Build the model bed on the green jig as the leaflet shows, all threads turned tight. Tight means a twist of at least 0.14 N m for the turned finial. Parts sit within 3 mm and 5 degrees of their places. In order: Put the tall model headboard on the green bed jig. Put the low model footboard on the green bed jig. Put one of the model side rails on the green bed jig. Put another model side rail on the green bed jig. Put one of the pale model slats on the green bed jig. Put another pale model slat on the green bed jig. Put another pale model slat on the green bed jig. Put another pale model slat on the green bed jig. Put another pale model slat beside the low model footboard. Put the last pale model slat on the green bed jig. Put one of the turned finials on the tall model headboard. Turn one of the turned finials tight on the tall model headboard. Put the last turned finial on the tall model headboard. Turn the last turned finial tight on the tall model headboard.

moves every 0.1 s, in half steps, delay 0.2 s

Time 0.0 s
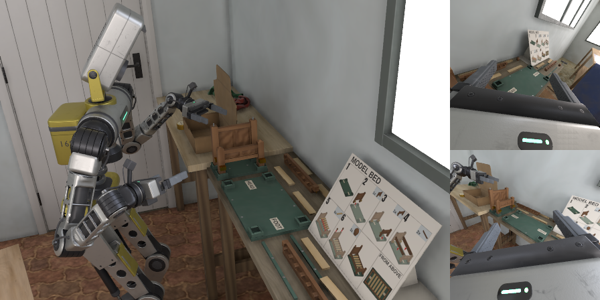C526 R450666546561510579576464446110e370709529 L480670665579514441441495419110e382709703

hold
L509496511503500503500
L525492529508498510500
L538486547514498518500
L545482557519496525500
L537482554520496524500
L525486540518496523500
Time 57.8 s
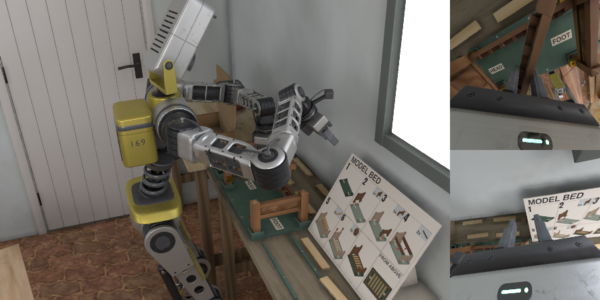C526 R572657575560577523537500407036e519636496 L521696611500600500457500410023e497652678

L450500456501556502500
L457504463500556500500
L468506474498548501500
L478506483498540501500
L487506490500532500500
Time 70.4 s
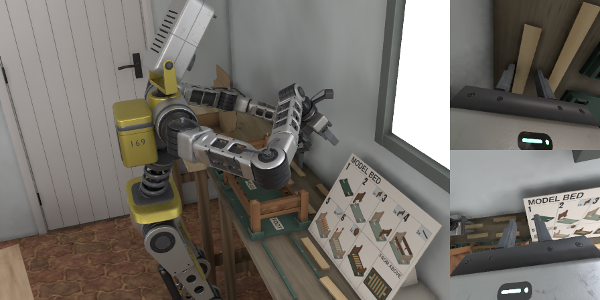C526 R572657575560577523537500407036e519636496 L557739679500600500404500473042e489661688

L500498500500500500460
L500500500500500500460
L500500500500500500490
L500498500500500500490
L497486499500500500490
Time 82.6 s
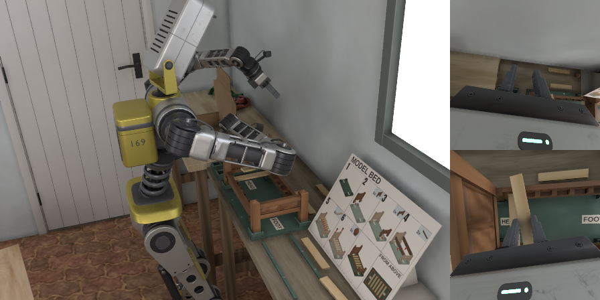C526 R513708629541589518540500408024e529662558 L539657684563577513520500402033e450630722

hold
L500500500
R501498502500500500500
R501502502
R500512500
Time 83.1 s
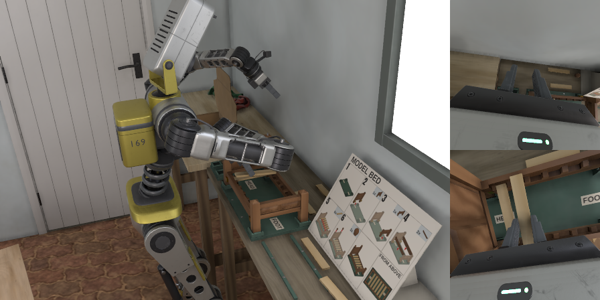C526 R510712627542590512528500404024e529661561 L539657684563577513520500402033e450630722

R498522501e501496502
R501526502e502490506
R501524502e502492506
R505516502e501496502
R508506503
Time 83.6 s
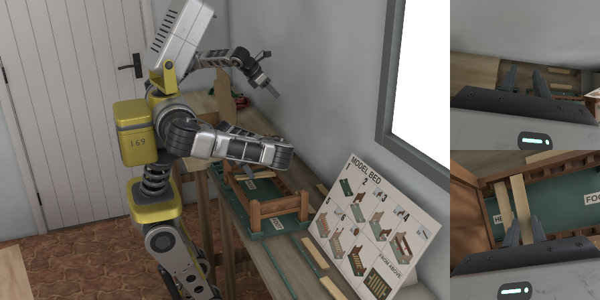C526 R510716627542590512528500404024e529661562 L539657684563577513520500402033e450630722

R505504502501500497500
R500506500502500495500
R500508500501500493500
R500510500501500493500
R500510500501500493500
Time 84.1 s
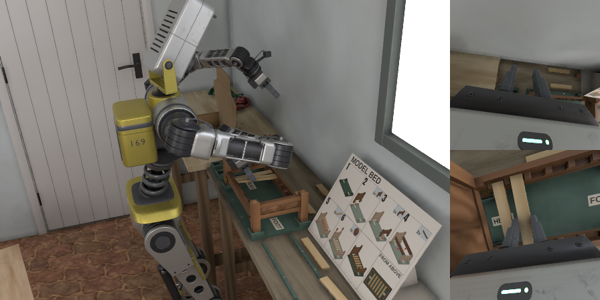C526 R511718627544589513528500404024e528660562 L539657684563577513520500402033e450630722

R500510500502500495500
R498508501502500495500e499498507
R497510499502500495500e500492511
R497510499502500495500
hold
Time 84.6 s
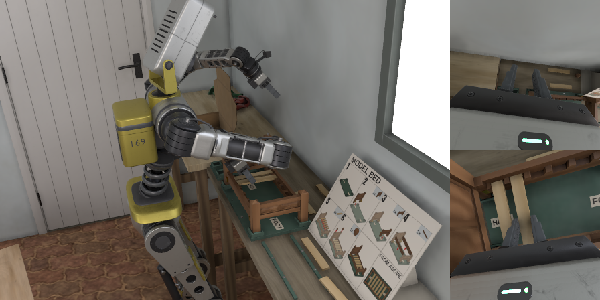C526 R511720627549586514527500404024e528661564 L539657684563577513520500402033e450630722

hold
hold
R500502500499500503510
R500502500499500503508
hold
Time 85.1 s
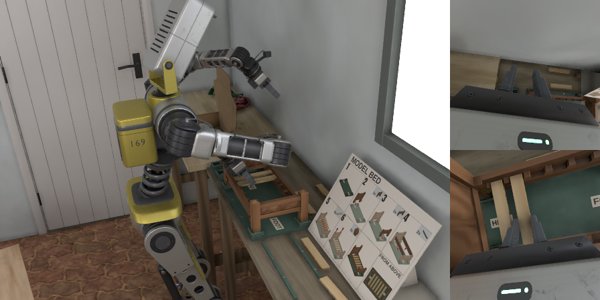C526 R510721627552584515528500404024e528661565 L539657684563577513520500402033e450630722

hold
R500496500
R500478500e507476506
R500460500500498500500e513454510
R507458501500490500500e517452495
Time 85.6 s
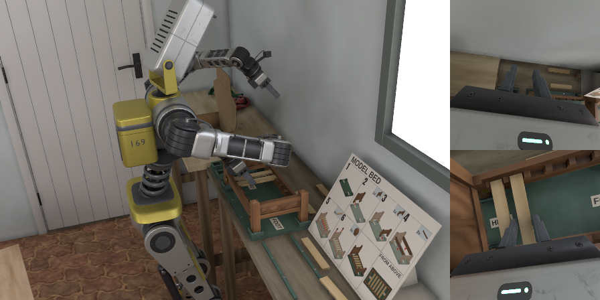C526 R510721627551585515528500404032e528661565 L539657684563577513520500402033e450630722

R519464499499478503505e519458473
R539468495497462503500e526452442
R553470494497452503508e528444420
R563474492498448505500e523442407
R566478488498446505512
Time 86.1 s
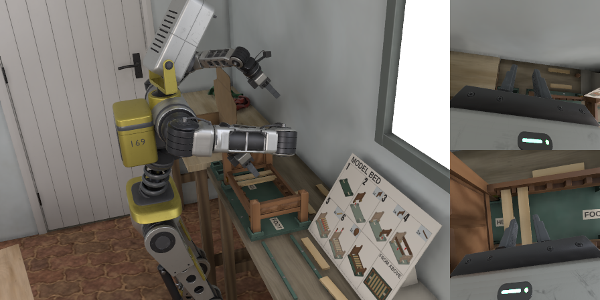C526 R515711627547586522543500410032e533648560 L539657684563577513520500402033e450630722

R568482488497446503500
R568490488497446503503
R570498487496446501500
R570504487496446501500
R566510486496446501500e496480474 Le500500500
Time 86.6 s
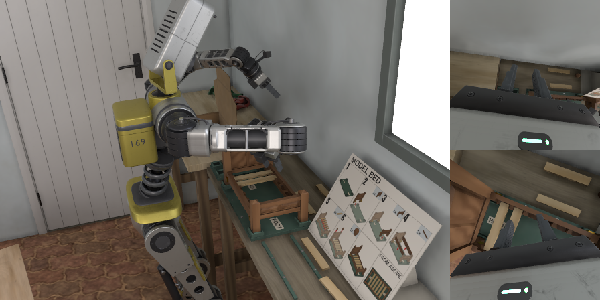C526 R532706624528588538581500441047e535636537 L539657684563577513520500402033e450630722

R563516485496446501500
R560526484496446500500
R555534482496446500503
R544540487496446500500
R534546488496448500500
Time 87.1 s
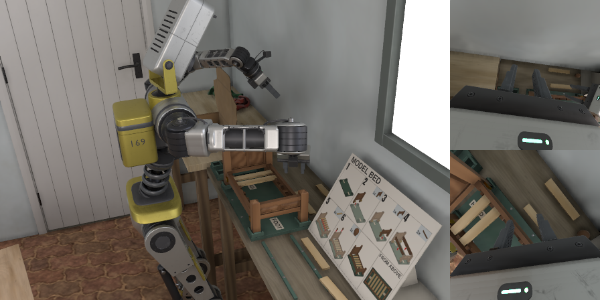C526 R550710620506590543599500486047e535633530 L539657684563577513520500402033e450630722

R520544492497458499500
R509534494499472498500
R501520497499484498500
hold
hold
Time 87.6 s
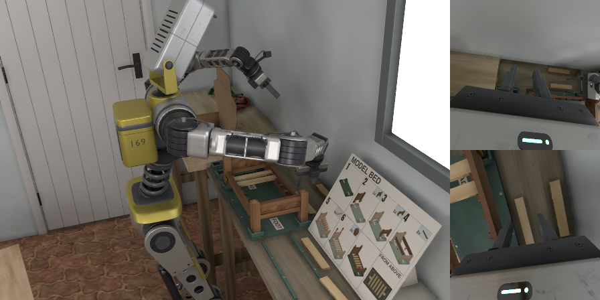C526 R558720617489591540597500526050e535645534 L539658684563577513520500402033e450630722

hold
R499520507
R495540515
R493558516
R496562512499500498500
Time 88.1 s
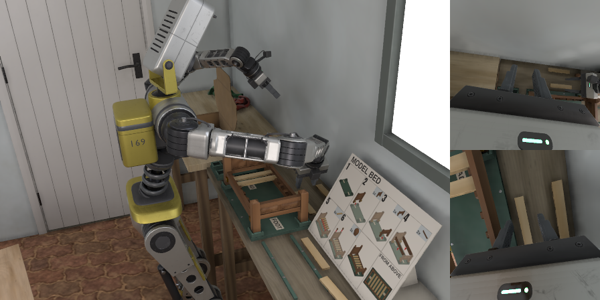C526 R558723617488591539596500528050e534646536 L539657684563577513520500402033e450630722

R498556505
R501540502
R502522499
hold
hold
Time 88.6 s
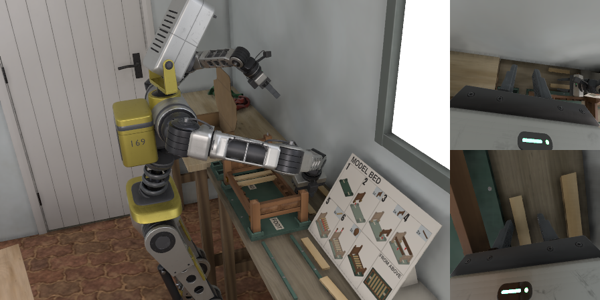C526 R557737620489592539596500528050e533655541 L539658684563577513520500402033e450630722

R500500500500500500460
R500500500500500500460
R500500500500500500464
hold
R500498500
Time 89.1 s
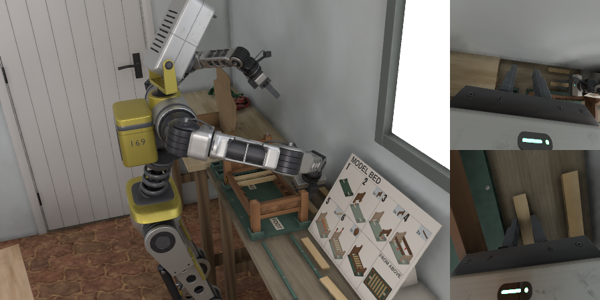C526 R557738620489592539596500528025e533655542 L539657684563577513520500402033e450630722

R500486500
R500474500
R500472500
R500476500
R499486498
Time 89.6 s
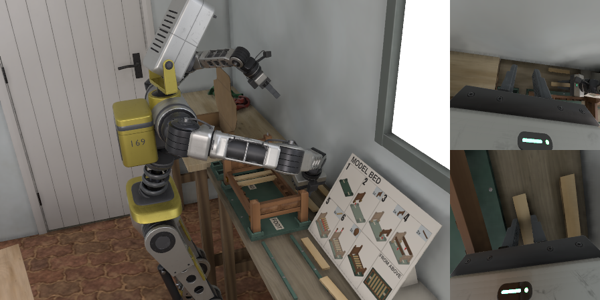C526 R557734620489592539596499528025e533654541 L539657684563577513520500402033e450630722

hold
R500500500
hold
R501496502500502500500
R502480506498512501500
R506458510498526501500
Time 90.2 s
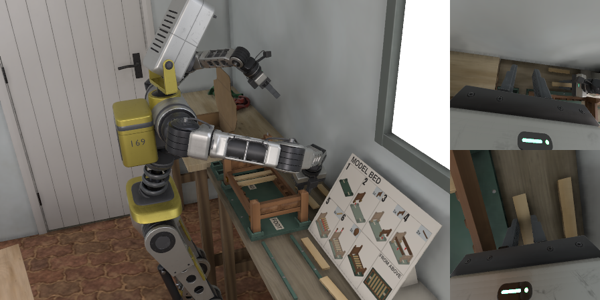C526 R557732620489592539596500528025e534652540 L539658684563577513520500402033e450630722

R507438517497538499500e510444498
R503424518497548499500e510426503
R489422515496552500500e507422501
R474428510496554501500
R456446503496554501500
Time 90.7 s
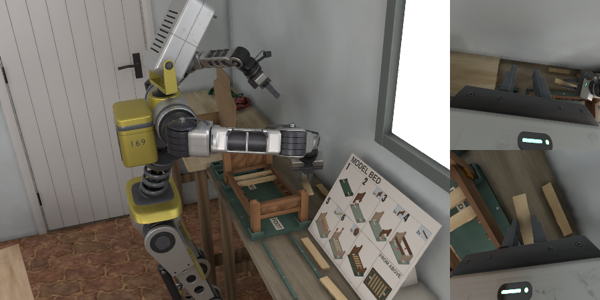C526 R558717623502592538600499497025e535640539 L539657684563577513520500402033e450630722

R446458500496554501500
R440476496497554503500
R439490494497556503500
R441500492497556503500
R442504491497556503500
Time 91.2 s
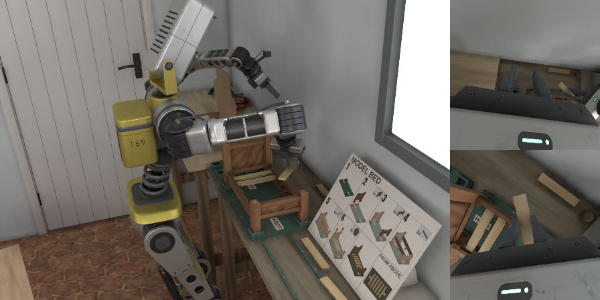C526 R545705623518594530586499450025e535624541 L539657684563577513520500402033e450630722

R442508491499554503500
R444514490499554503500
R448520489497554503500
R453524491497550503500e497516546
R465526493499540503500
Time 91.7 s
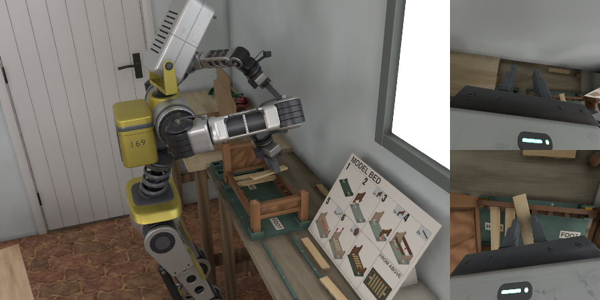C526 R530708621528594516551499414025e535623550 L539657684563577513520500402033e450630722

R478526494499528503500
R490518497499514503500
R498506501500504500500
hold
hold
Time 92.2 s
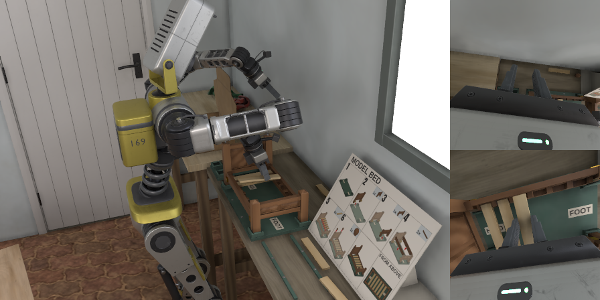C526 R523713620530595507527499404025e534628558 L539658684563577513520500402033e450629722

R500510500
R500522500
R500528500
R502524499
R504514500
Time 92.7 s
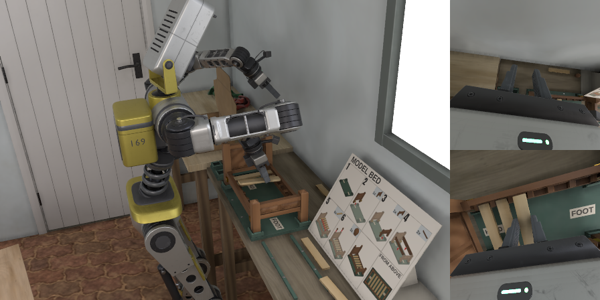C526 R523716620530595507527499404025e534629558 L539658684563577513520500402033e450629722

R507506501502502499500
R505506502502502495500
R503510501503500490500
R499512498504500488500
R497512499504500488500
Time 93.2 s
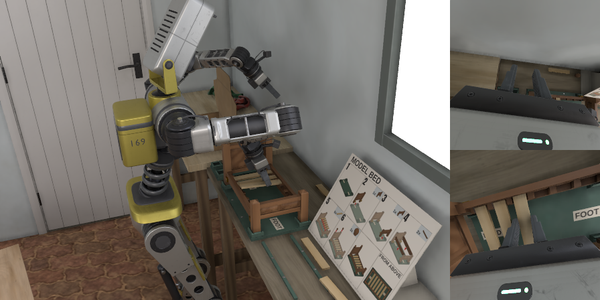C526 R524720620533594508526499403024e534632559 L539657684563577513520500402033e450629722

R497508499503500492500
hold
hold
R500502500500500500510
R500502500500500500508
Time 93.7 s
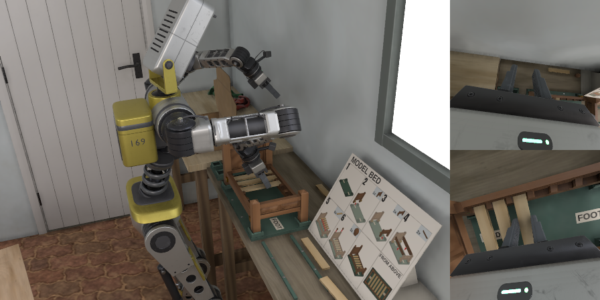C526 R524721620539591511526500404024e534634561 L539657684563577513520500402033e450629722

hold
hold
R500496500
R500478500e500476500
R500460500500498500504
R507458501500488500500
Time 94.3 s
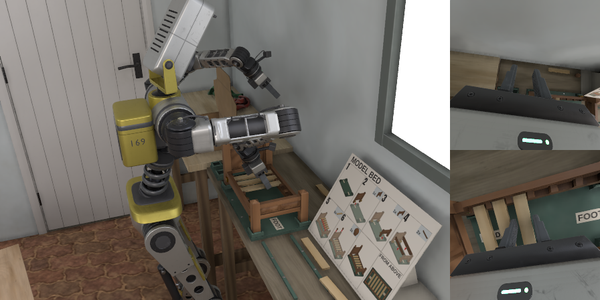C526 R524721620539591511526500404032e534634561 L539658684563577513520500402033e450629722

R516466502498476501510
R533470506500464500500
R546474507500454500511
R555480508500448500500
R559484508500446500510
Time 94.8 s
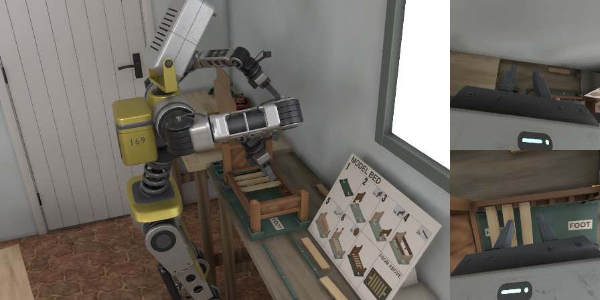C526 R527712621537591517542500409046e534625555 L539658684563577513520500402033e450629722

R561490508500446500500
R563498507500446500508e497488471
R563504507500444500500e497494477
R562508505500444500505
R561512506502446499500
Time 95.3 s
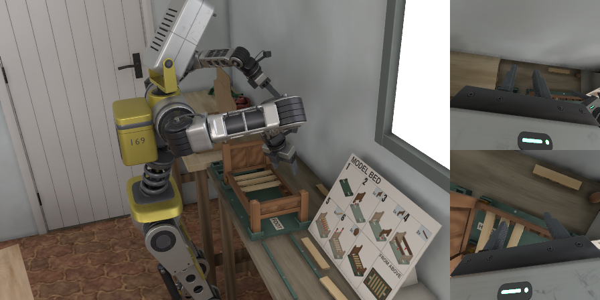C526 R543709622524592532580500440075e535620544 L539658684563577513520500402033e450629722

R559518507501448497500e508564482
R558524505499446498500e506580489
R556530501497446499503
R551532503500446500500
R545532505502448499500
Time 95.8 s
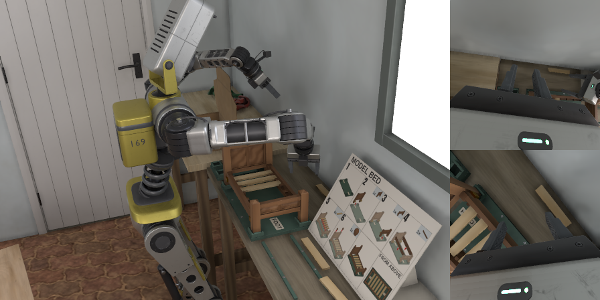C526 R560712624506592540599500485080e536632540 L539657684563577513520500402033e450630722

R531530503502458499500
R519526499501470497500
R508516499499484498500
R504506499499494498500
hold
